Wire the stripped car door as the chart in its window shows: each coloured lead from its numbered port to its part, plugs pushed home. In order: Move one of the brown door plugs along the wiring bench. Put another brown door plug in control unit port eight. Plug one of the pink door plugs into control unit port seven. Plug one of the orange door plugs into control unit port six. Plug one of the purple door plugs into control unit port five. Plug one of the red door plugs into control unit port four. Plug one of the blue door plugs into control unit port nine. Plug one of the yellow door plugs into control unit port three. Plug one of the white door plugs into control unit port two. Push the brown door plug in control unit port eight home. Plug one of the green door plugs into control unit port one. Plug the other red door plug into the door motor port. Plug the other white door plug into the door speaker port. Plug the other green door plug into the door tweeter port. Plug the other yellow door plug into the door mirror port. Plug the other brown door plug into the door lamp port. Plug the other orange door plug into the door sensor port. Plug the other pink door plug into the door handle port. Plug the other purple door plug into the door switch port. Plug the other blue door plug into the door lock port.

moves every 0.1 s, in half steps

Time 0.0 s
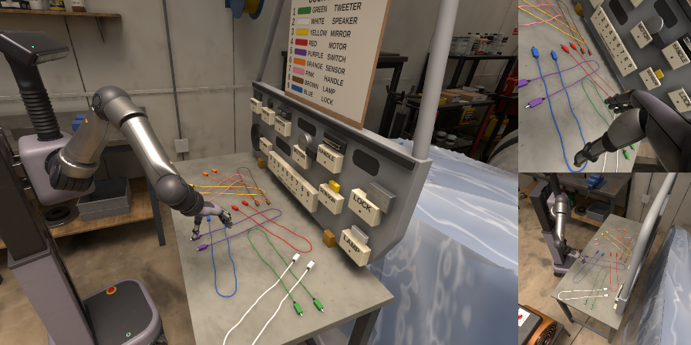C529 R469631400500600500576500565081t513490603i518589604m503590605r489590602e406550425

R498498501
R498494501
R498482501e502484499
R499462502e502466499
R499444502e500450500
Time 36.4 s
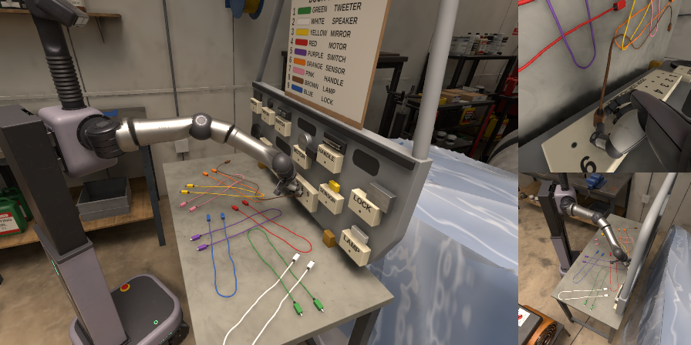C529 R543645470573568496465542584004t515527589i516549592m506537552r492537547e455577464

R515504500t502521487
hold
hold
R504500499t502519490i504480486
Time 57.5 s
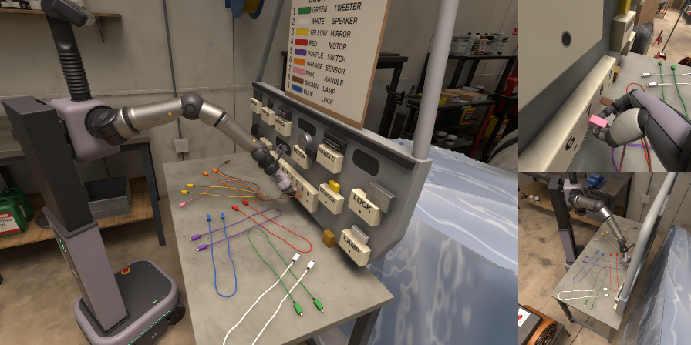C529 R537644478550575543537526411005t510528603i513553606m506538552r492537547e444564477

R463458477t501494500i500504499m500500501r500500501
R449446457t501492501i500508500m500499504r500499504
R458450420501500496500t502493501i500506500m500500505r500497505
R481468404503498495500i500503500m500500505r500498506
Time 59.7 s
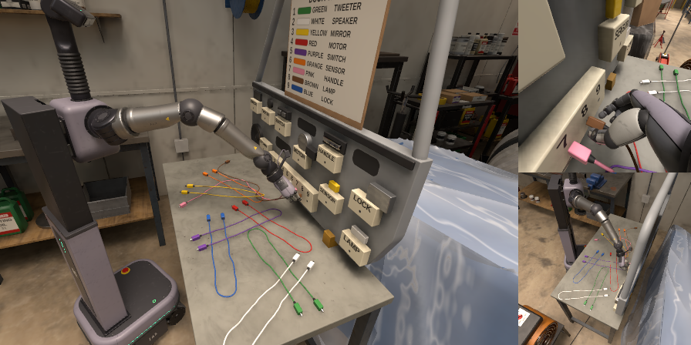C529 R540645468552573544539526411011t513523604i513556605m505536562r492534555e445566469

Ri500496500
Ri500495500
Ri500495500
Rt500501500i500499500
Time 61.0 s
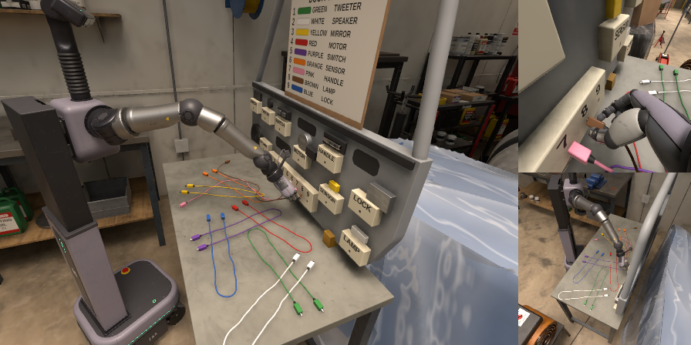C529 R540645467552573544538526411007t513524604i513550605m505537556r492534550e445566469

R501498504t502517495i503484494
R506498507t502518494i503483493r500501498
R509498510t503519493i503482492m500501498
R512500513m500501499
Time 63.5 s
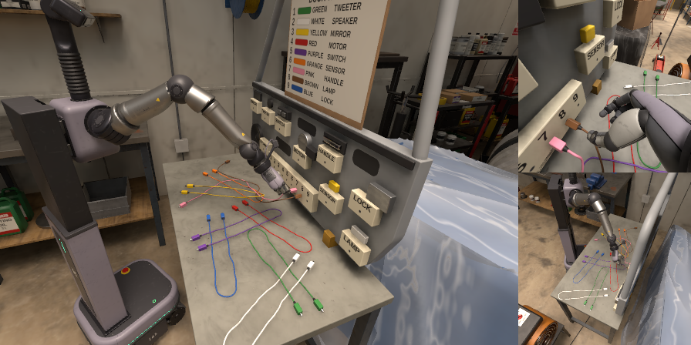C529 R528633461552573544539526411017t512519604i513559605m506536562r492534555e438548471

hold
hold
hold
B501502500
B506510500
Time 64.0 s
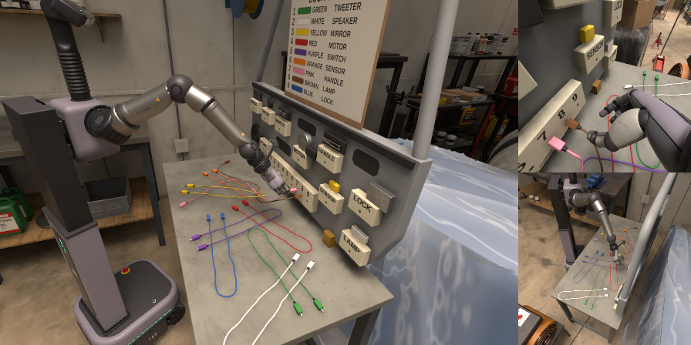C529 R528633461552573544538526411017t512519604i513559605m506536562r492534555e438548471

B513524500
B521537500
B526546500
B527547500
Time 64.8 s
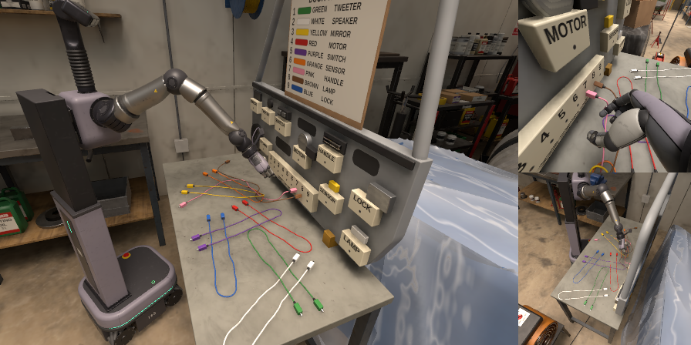C529 R516632490552574544538526411017t512519604i513559605m506536562r492534555e426548499

hold
hold
hold
hold
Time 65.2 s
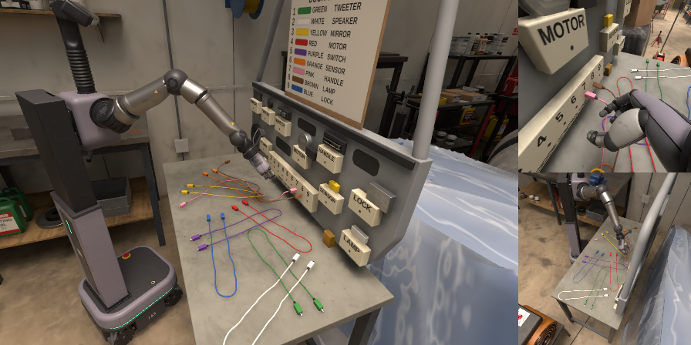C529 R517632489552573544539526411017t512519604i513559605m506536562r492534555e426548499

hold
hold
R491500504500494500500
R483502513498488499500
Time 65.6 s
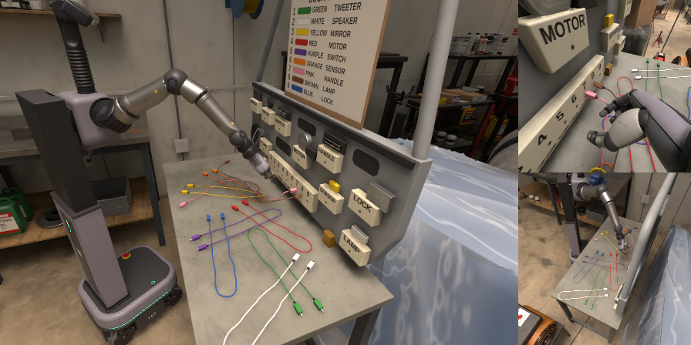C529 R516633489551573545540526412017t512519604i513559605m506536562r492534555e426548499

R469504523498476499500
R458508530495468497500
R450510536497460497500
R446512537497458497500
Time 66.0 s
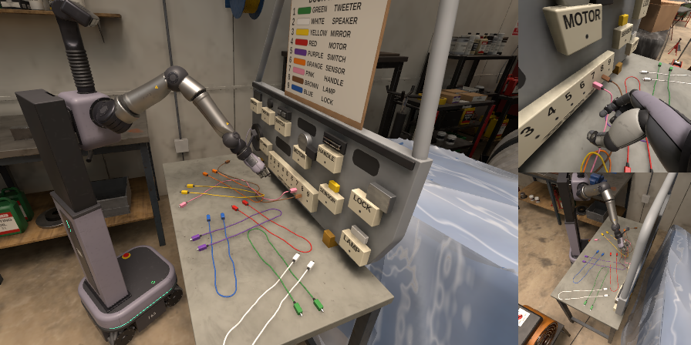C529 R509634494543574552556523420017t512519604i513559605m506536562r492534555e425546505

R444512540497458497500e491500546
R446512537497458497500e494504541
R446512539495458497500e495504535
R446512539497456497500
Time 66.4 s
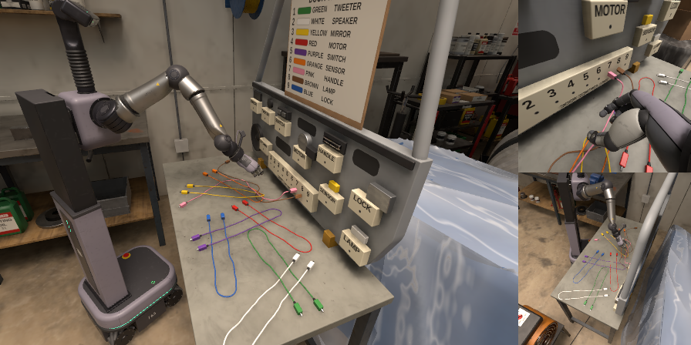C529 R500637501531574559574520436017t512519604i513559605m506536562r492534555e424546513

R444512540497456495500
R444512540497456495500
R446512539497458495500
R446514539499458496500
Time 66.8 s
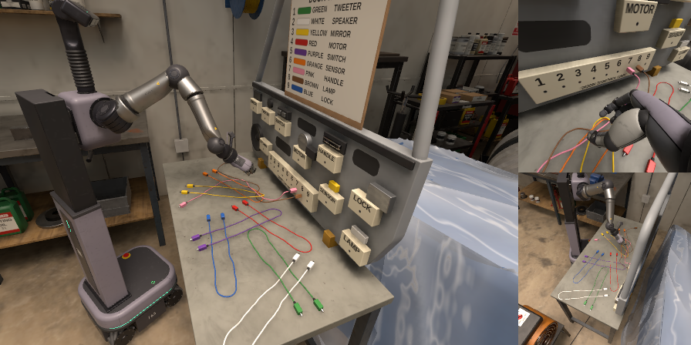C529 R491639508518575564588517456017t512519604i513559605m506536562r492534555e423546515

R446514539499456496500
R444514540499456496500
R443512542498454494500e502508508
R441514544500452494500e503510510
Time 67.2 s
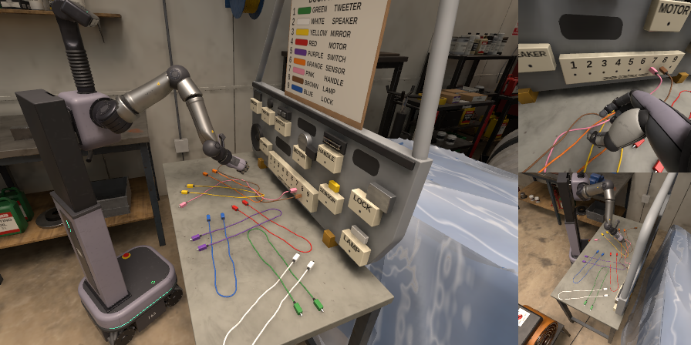C529 R482642515503575566597514480017t512519604i513559605m506536562r492534555e423547516

R440514547500452494500
R442514546500452494500
R441514544501454496500
R445512541501456496500
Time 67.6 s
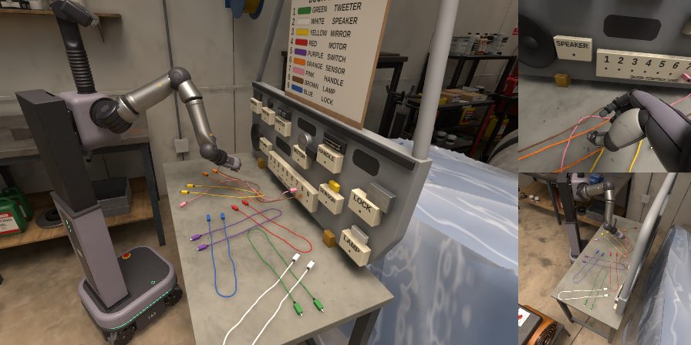C529 R472644522488575564599511507017t512519604i513559605m506536562r492534555e423549518

R445512541501456496500
R447512541500456494500
R445514541501456496500
R447514541503458495500
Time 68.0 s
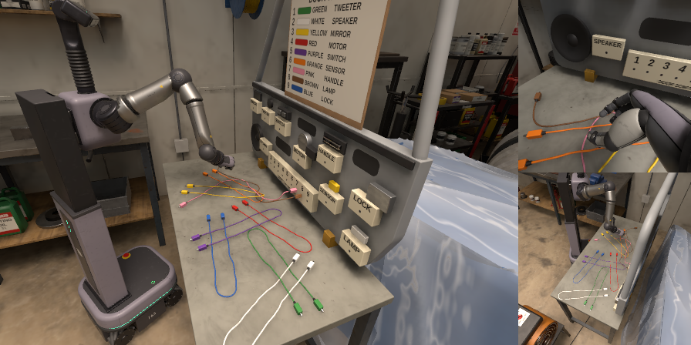C529 R462647529474576560595508531017t512519604i513559605m506536562r492534555e424550519

R447512541503458495500
R447512541503458495500
R445512541503456495500
R445512543503456495500
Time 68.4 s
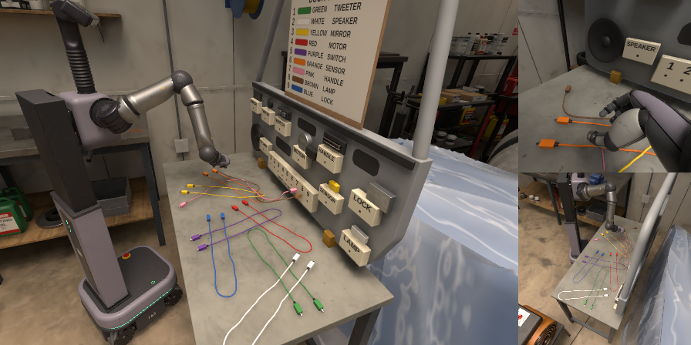C529 R453649536462576553584504554017t512519604i513559605m506536562r492534555e424552522

R445512543503456497500
R447514543503458497500
R449520540503460497500
R453530535503464497500
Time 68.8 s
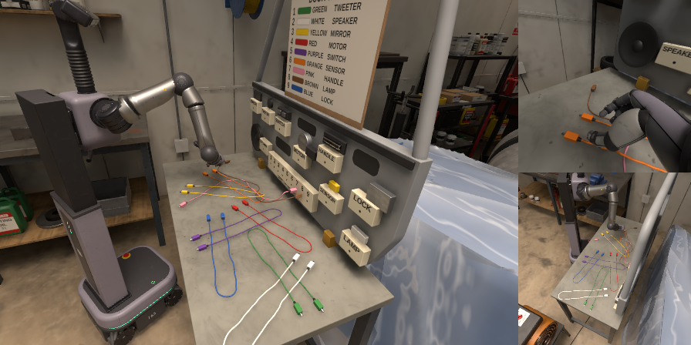C529 R444652542452576544569502573017t512519604i513559605m506536562r492534555e423555525

R463546526503472497500
R477558516501482498500
R488556509
R495546503
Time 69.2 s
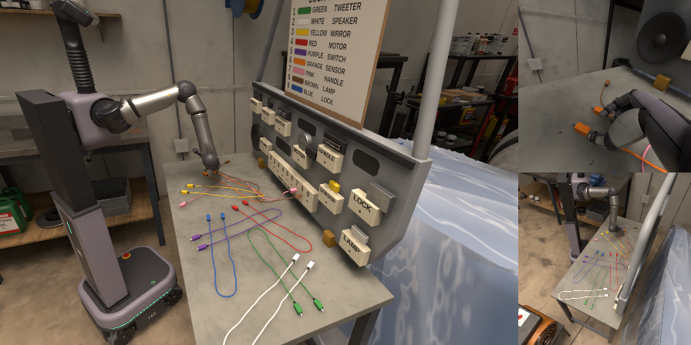C529 R441661545448576539561500579017t512519604i513559605m506536562r492534555e425562527

R496526501
hold
R498502501
hold
hold
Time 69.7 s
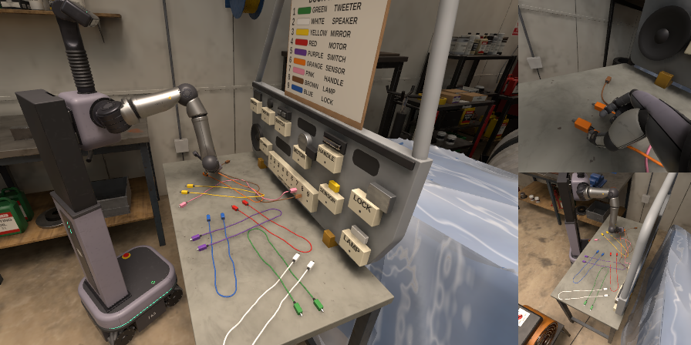C529 R441664545448576539561500579017t512519604i513559605m506536562r492534555e426565527

hold
R491504504
R482512511498502501500
R475522517498502499500
R474526519498502499500
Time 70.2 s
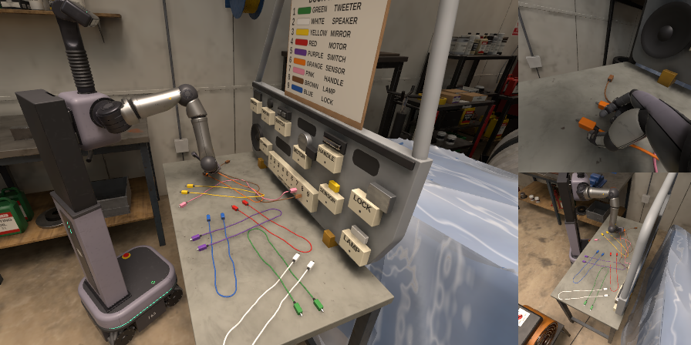C529 R438666547449576539562501579017t512519604i513559605m506536562r492534555e426566528

R479524516
R486516510
R493508506
hold
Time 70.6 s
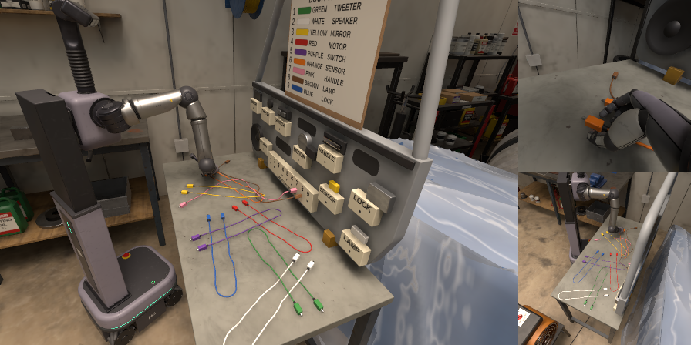C529 R436669549449577539562501579017t512519604i513559605m506536562r492534555e426568529

R498500501
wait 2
Rt501504500i500496500
hold
Rt500504500i499496500
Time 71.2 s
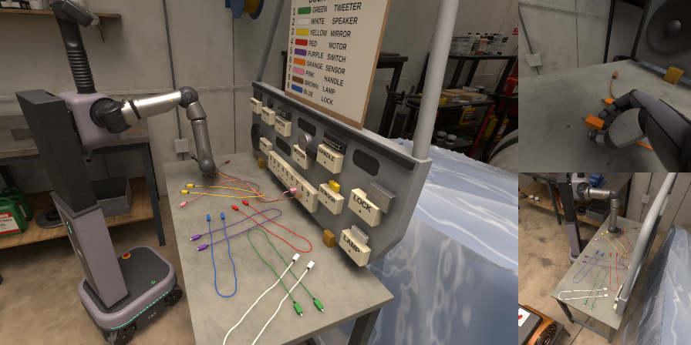C529 R436669549449577539562501579012t513522604i513556605m506536562r492534555e426568529

Rt500503500i500496500
Rt500503500i500495500
Rt500503500i501495500
Rt500503500i501495500
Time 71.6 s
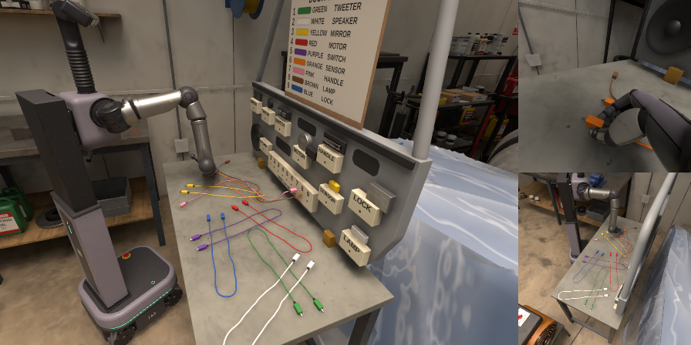C529 R436669549449577539562501579006t513525604i513551605m506536562r492534555e426568529

Rt500503500i501495500
Rt499500500i500499500
Rt501506498i501493497m500500499
Rt501514495i502487494m500500497r500500498
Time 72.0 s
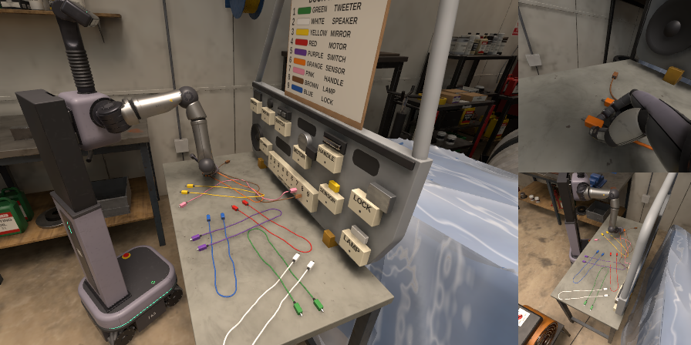C529 R436669549449577539562501579004t513526604i514549605m506536562r492534555e426568529

Rt502519493i503482492
R498494501i503484493m500500497r500500497
R498486501m500500497
R498470501t502517494r500500498
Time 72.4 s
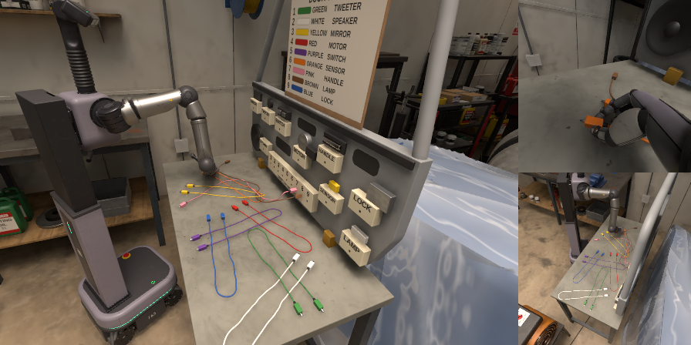C529 R436668549449577539562501579002t512528603i518548605m506537558r492534552e426568529

R498454501i499483492m500500497r500500498
R498448501
R498454501t506516494m500500497r500500498
R498468501t509515495i492485493r500500498
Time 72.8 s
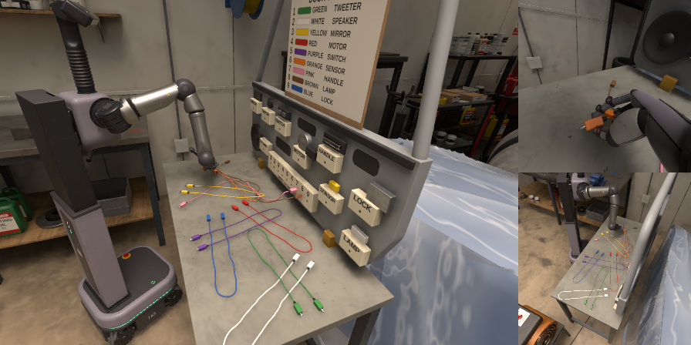C529 R436660549449577539562501579000t508531603i524545604m506537555r492534550e424561530

R498482501t511514495i493484492
Rm500501499r500501498
Rt511516494i500483492
Rt506518493i503485494m500501499
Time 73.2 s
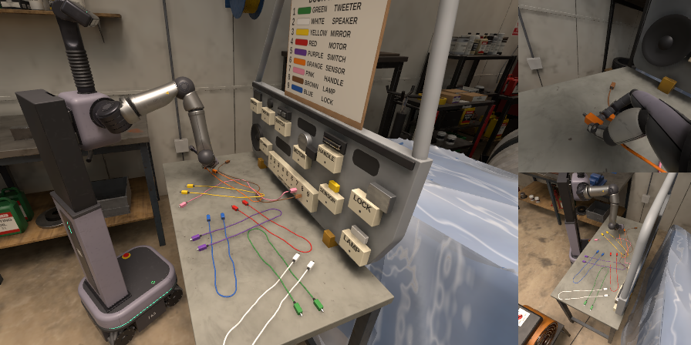C529 R436659549449577539562501579003t519527604i513548605m506537553r492535547e423559530

Rt501518493r500501499
Rt498517494
Rt497516494i503484493r499501500
hold
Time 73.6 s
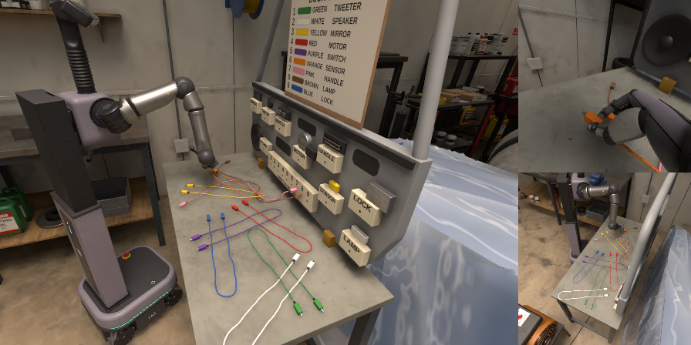C529 R436659549449577539562501579003t519528604i517549606m506538553r491536547e423559530

hold
Rt499516494i499481491
Rt501514495i497483492
Rt502511496i499486494
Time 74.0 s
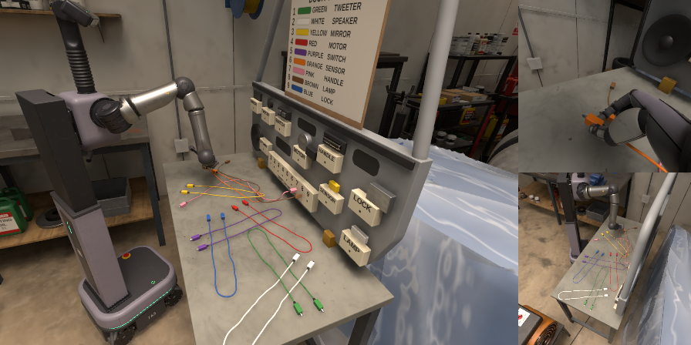C529 R436659549449577539562501579003t516528604i513549605m506538553r491536547e423559530

Rt501510497i502490496
Rt500509497i501492497
Rt500508498
Rt500507498i501493498
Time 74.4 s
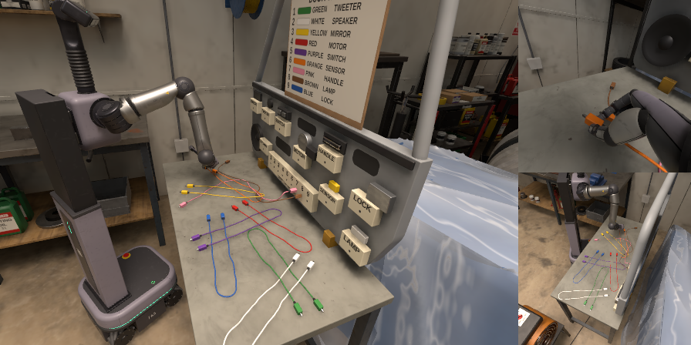C529 R436659549449577539562501579004t516527604i513549605m506538553r491536547e423559530

Rt499506498
hold
Ri501493498
Rt500506499i501494498
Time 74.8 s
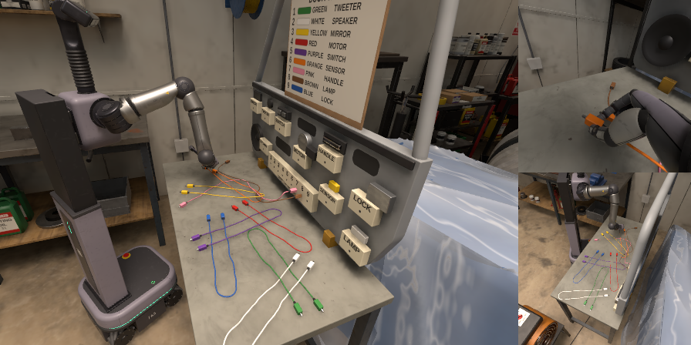C529 R436659549449577539562501579004t515527604i513549605m506538553r491536547e423559530

hold
Rt500510497i502490496m500500501
Rt501516494i503484493
Rt501517494i503483493
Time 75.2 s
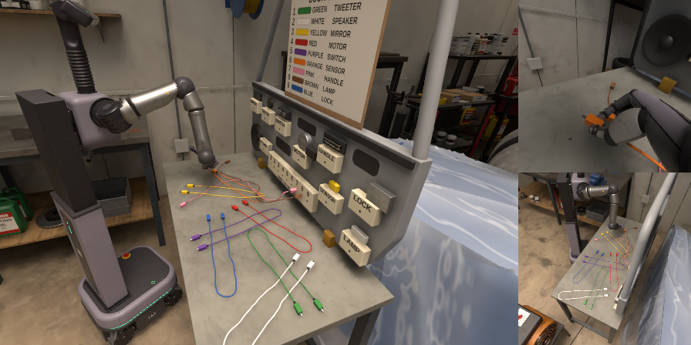C529 R436659549449577539562501579003t515528604i514549605m506538553r491536547e423559530

Rt501518494i503483493
Rt500517494m500500499
hold
Ri499482492
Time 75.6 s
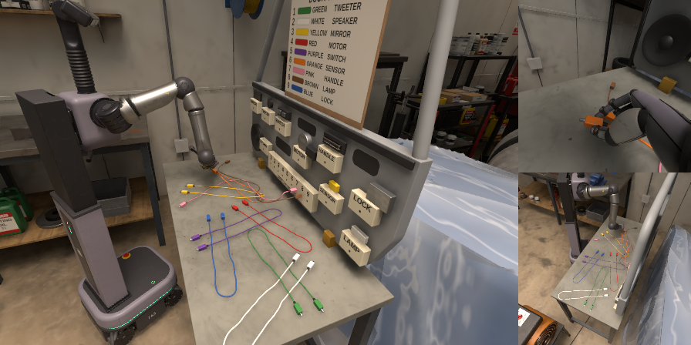C529 R436659549449577539562501579002t512528604i519548605m506538553r491536547e423559530

hold
Rt506517494
Rt508517494i496483492
hold
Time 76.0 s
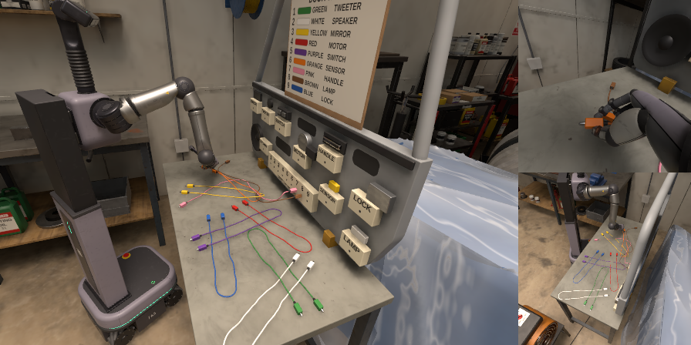C529 R436659549449577539562501579002t510528604i515548605m506538553r491536547e423559530

R498506501t510517493
R498514499t507518493i503484493
R496530499
R496540499t499517493
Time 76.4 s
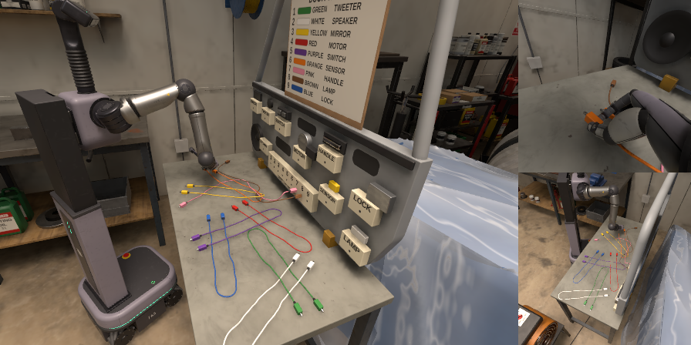C529 R436662549449577539562501579002t519528604i513548605m506538553r491536547e424561530

R496542501
R498534501t497516494
R498522499501500498500
hold
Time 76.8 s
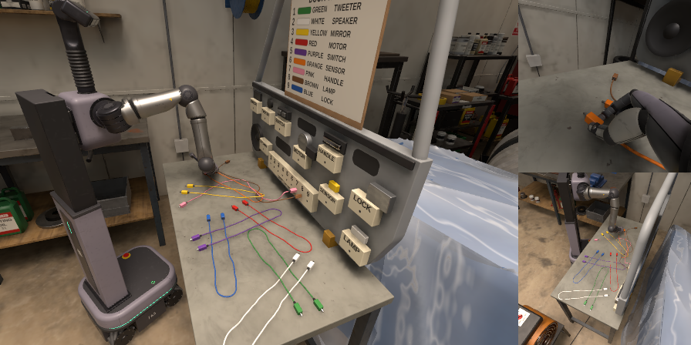C529 R436668548449577539562500579002t518528604i513549605m506538553r491536547e426567529

hold
Rt497516494i503482492
hold
hold
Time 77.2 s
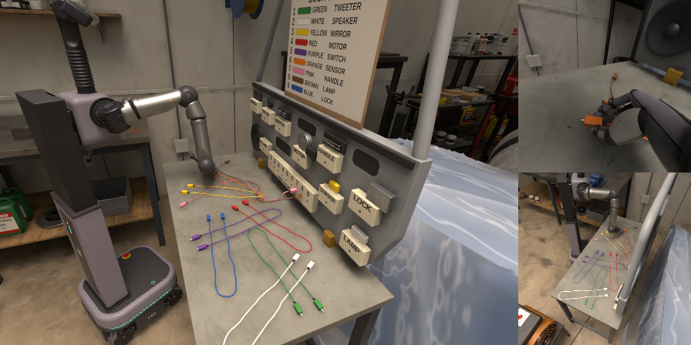C529 R436668548450577540562500579001t512529604i522547605m506538553r491536547e426568529

Rt502515495
Rt504506499i495491496
Rt505498501i498503501
Rt505497501i499504501
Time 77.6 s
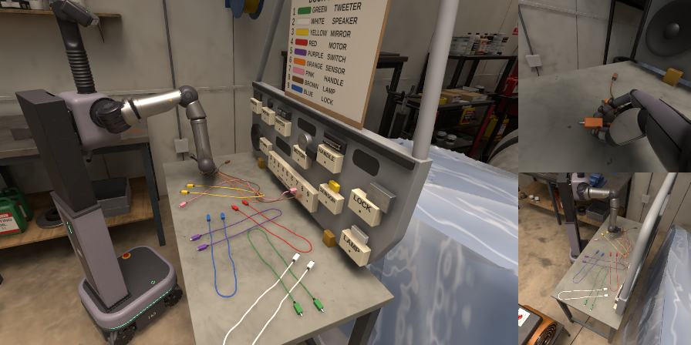C529 R436668548450577540562500579004t512527604i521549606m506538553r491536547e426568529

Rt504497500i501504501
Rt501497500i501504500
Rt500493500i499509500m500499503r500499503
Rt499495500i495508500m500499506r501498505
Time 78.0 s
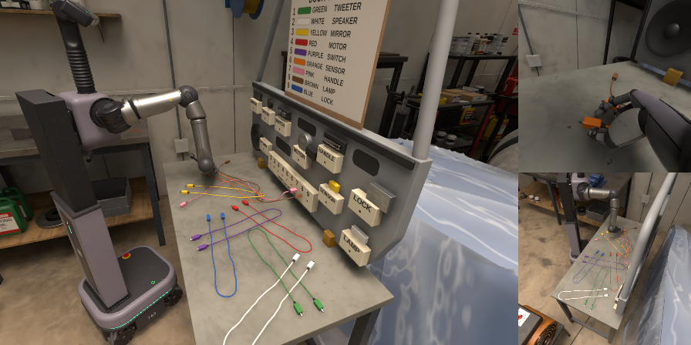C529 R436668548450577540562500579012t513522604i521556606m506537554r491535549e426568529

Rt499496500i494506500m500499507r501498505
Rr500499505
Ri496501499m499500504
R498488501
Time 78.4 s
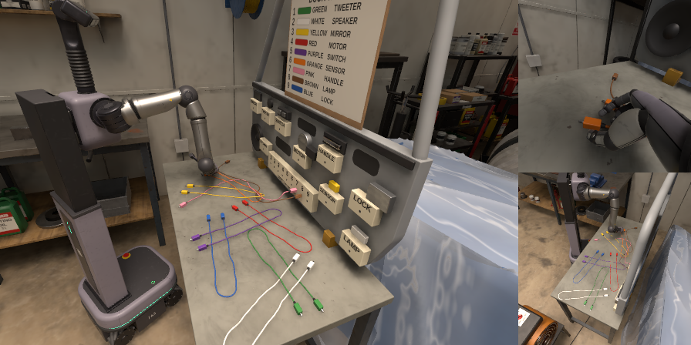C529 R436668548450577540562500579016t513519604i514560605m505536561r491534554e426568529

R498474501r500500501
R498462501i499500500m500500501
R496456501
R498464501
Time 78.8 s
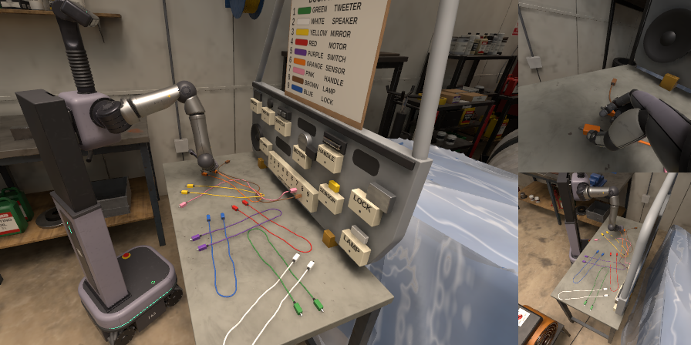C529 R436662548450577540562500579017t513519604i513560605m505536562r491533555e425563529

R498478501
hold
hold
hold
R498484501
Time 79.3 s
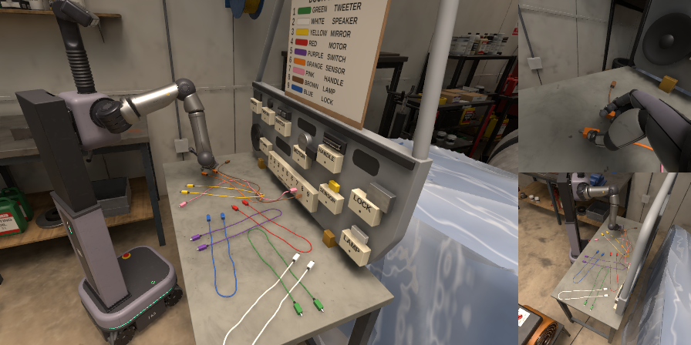C529 R436661549450577540562500579017t513519604i513560605m505536562r491533555e424561529

R502468501
R526458512500502500500
R553462521498504501500
R576498530
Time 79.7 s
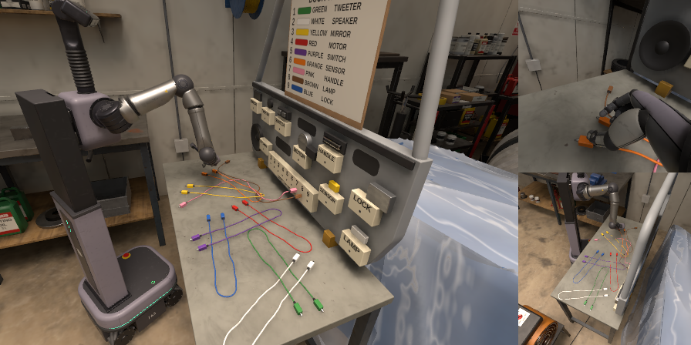C529 R440655550450577540562500578017t513519604i513560605m505536562r491533555e422557529

R581534532498504499500
R558554524
R530548513
R507528504
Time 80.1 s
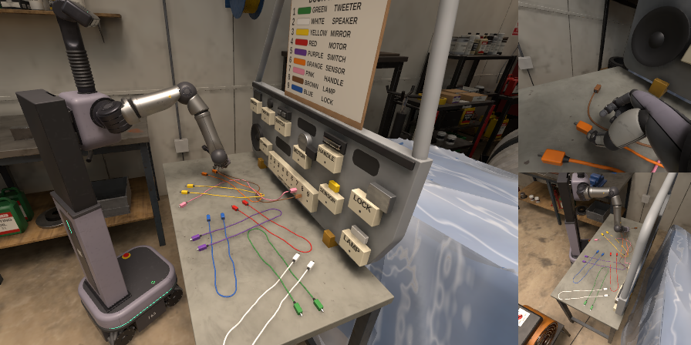C529 R451662554450577540563501577017t513519604i513560605m505536562r491533555e425565530

R498512501
hold
hold
hold
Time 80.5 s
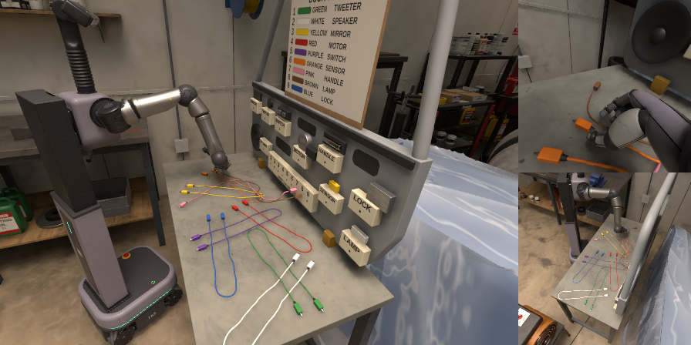C529 R451664554451577540564501577017t513519604i513560605m505536562r491533555e426567530

R493506506500502500500
R485514512
R479524516
R478528518499502502500
